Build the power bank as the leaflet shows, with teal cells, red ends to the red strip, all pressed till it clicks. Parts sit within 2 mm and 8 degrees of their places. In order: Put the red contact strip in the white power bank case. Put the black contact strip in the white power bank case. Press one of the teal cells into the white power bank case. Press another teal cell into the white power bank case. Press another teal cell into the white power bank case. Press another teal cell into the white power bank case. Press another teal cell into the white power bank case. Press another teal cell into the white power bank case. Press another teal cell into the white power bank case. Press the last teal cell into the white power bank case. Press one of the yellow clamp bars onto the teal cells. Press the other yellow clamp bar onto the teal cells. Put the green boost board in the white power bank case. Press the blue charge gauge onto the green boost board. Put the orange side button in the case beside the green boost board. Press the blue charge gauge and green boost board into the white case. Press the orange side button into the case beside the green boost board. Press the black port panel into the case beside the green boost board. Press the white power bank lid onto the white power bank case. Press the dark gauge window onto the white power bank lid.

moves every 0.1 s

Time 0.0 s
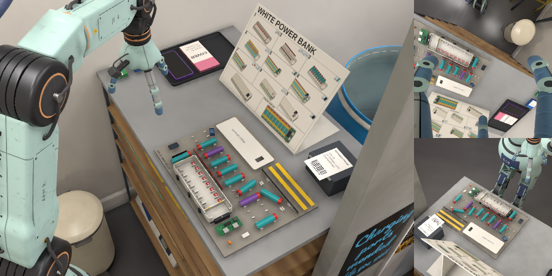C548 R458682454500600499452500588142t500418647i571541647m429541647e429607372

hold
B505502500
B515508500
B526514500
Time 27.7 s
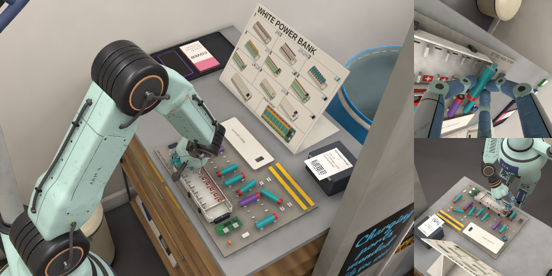C548 R480750454474585546457447573014t500480646i509509643m491509643e464622394

R500511500
R501510500
R500507500
R500504500
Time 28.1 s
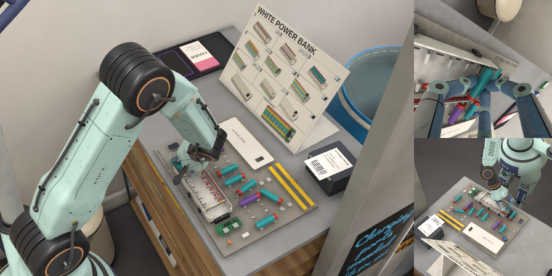C548 R480753454473585546457447573013t500480646i508509643m491509642e466624396

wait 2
Ri497494498
Rt500507497i500496500m500496500
Rt500501499i506500502m494500502
Rt500498500i510502504m490502504
Rt500497500i511503504m489502504
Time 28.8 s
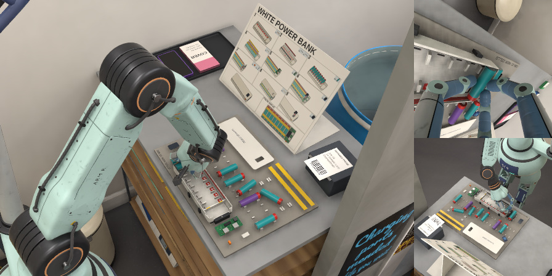C548 R480753454473585546457447573017t500479646i510510643m489510643e466624396

Ri512502504m488502504
R499502501498500500500i513502504m488501504
R498499501494500498500i513501504m488501504
R498496502491500495500i512501504m489501504
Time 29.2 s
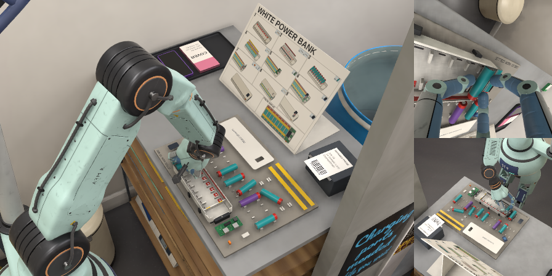C548 R479753454474587541456451576029t500478646i520511646m481510646e465624396

R498494503488500493500i509501503m491501503
R499493503486500492500
R500494501486500492500i498500500m500501500
R501496499486500492500i494500499m505500499
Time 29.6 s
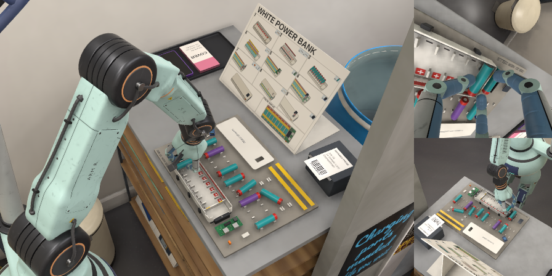C548 R480750454485596523451472583036t500477646i525512648m475512648e459620397

R501497497486500492500i493499498m506500498
R502497498486500492500
R502498498486500492500
R502500498488500493500i499500500
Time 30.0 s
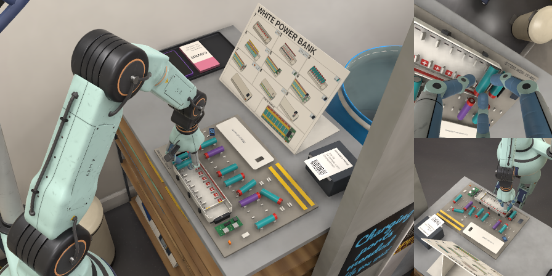C548 R481750452497600503449496586029t500477646i519511647m480512646e455620400

R501503499493500496500
R500506499
R500508499
R500508499
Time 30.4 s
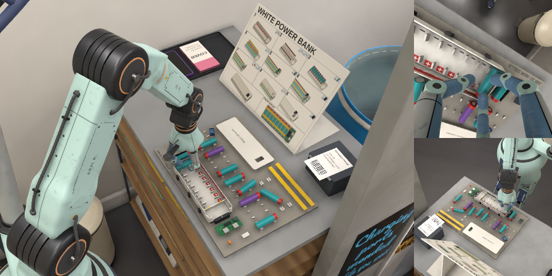C548 R481751452499600500449500586029t500477646i519511647m480512646e455622403

R500509500m501499501
R500508500
R500508499
hold
hold
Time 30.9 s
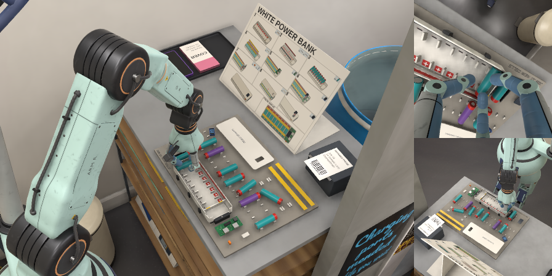C548 R481752452499600500449499586028t500477646i520510646m481510646e455622403

R502497502t500496500i504504501m496503502
R505488509i504505501m495504502
R513486526500500499500i504503500
R520490540i501500500m498501499
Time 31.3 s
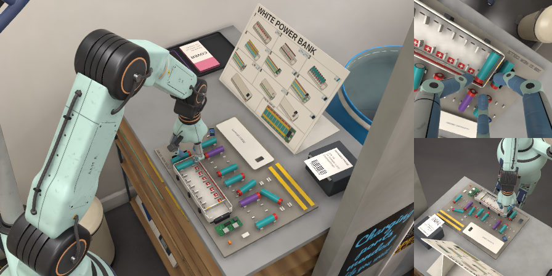C548 R485748460500600500449500586038t500474646i523514647m477514648e455623404

R524497547m500500499
R524502546
R517508533
R511512521501501499500
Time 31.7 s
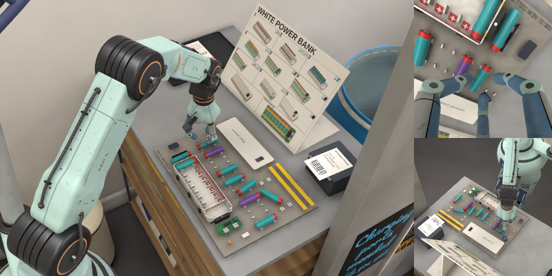C548 R493750477499600499449501586037t500474646i523513647m477514647e460634415

R505509509
R501503502
R500500500
hold
R500501500
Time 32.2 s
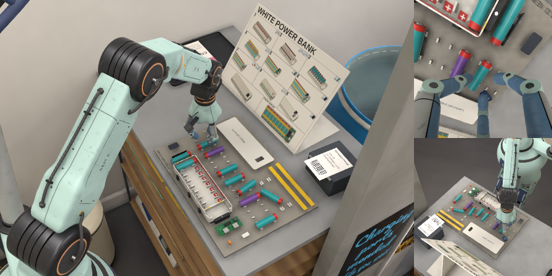C548 R494751478500600500450500586037t500474646i523513647m477514647e461636417

R500507500
R501514500
R501516500
R501514500
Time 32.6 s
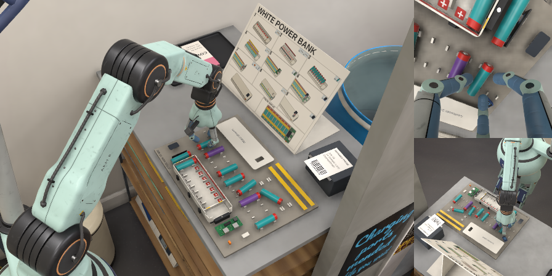C548 R494756478500600500450500586037t500474646i523513647m477514647e462639418

R500507499
hold
hold
hold
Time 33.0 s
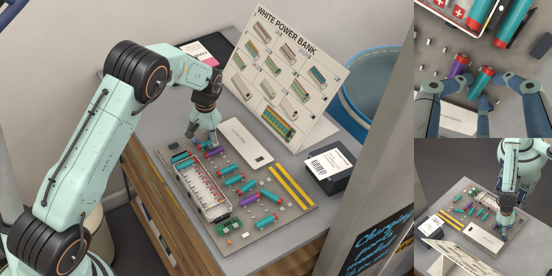C548 R494758478500600500450500586037t500474646i523513647m477514647e462639419

Rt500511500i489494500m510494500
hold
Rt500511500i490494500m510494500
Rt500501498i498498497m502498497
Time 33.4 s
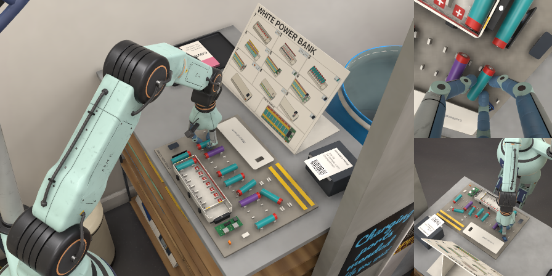C548 R494757478500600500450500586021t500480648i515510648m485510648e462639419

Rt500505495i495495494m506495494
Rt500509494i490493492m509493492
Rt500509496i492493495
R500498500t500510496i493493496m507494496
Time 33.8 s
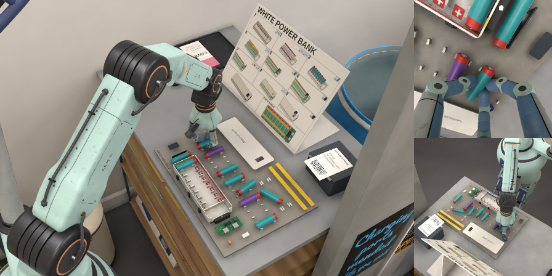C548 R494758478500600500450500586014t500480646i509508643m490508642e462639419

R500490500i495494497
R500478500500501501500
R499473497501508501500m504494498
R498478493503520502500
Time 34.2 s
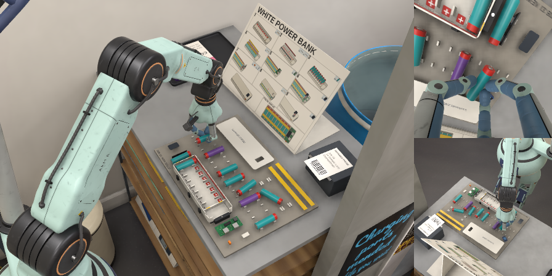C548 R494749477499600501458498591013t500480646i508508643m492509643e461635416

R497486489504529503500
R496494488504533504500
R496499489503534505500
R497500488503534506500
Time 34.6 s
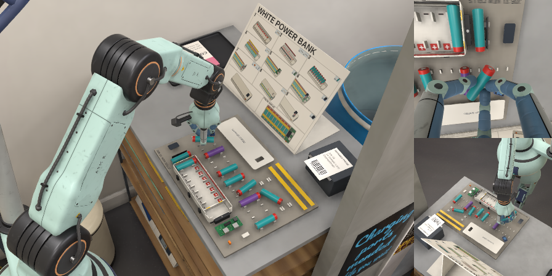C548 R492746472495600508507492599013t500480646i508508643m492508643e460630410

R497500488503533507500
R496500488503533507500
R496500488502533507500
R496500488502533508500
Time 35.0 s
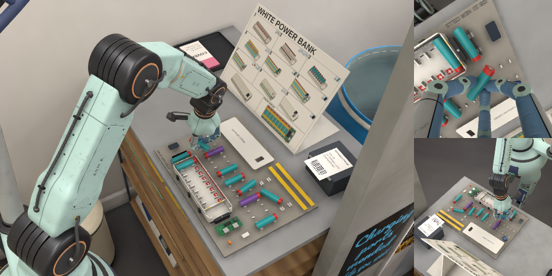C548 R490747467491598515555492583013t500480646i508508643m492508643e460626405

R497500488502533509500
R497500488501532509500
R496500488500532510500
R496500488500533511500
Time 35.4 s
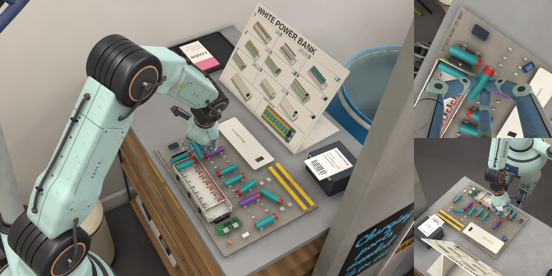C548 R489746462486597522588502547013t500480646i508508643m492508643e460624401

R496500488500532511500
R497500488500532511500
R496500488500532511500
R496500488499531512500
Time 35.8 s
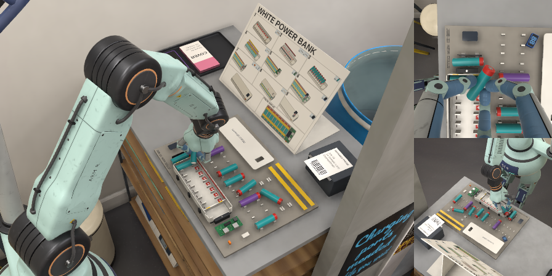C548 R487746457483594529598518500013t500480646i508508643m492508643e461621397

R496500488499530513500
R497500488499531514500
R497500488498531514500
R496500488498530515500
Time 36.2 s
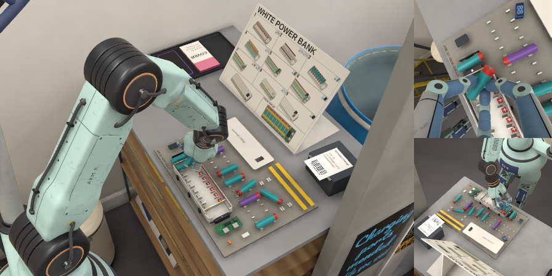C548 R485746452479591536581537455013t500480646i508509643m492508643e461620393

R496501489498530515500
R496502488497529515500
R497506490497524513500
R498513493498516509500
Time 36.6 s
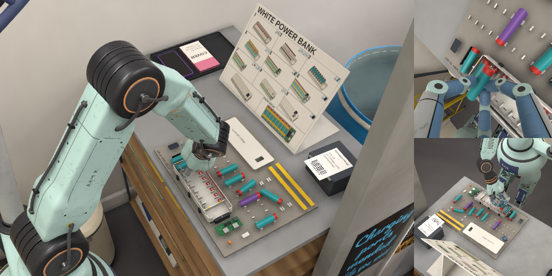C548 R484748448476588541549548427013t500480646i508509643m492508643e463620390

R499514497499508505500
hold
R500502500
R500500500500500500500
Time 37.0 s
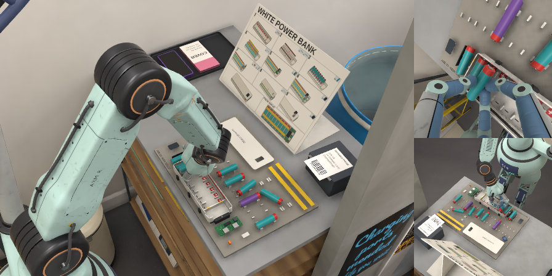C548 R484751447475587542544548425013t500480646i508509643m492508643e465622392

hold
R500503500
R499508501499499502500
R499510501
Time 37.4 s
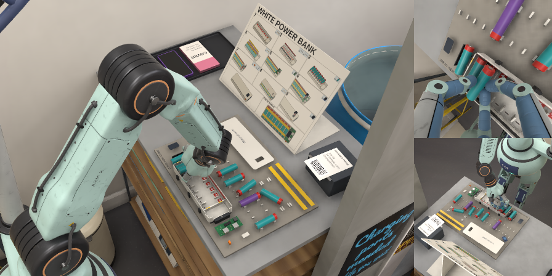C548 R483753447473587541544549424013t500480646i508509643m492508643e466623393

R500508501
R500506500
hold
hold
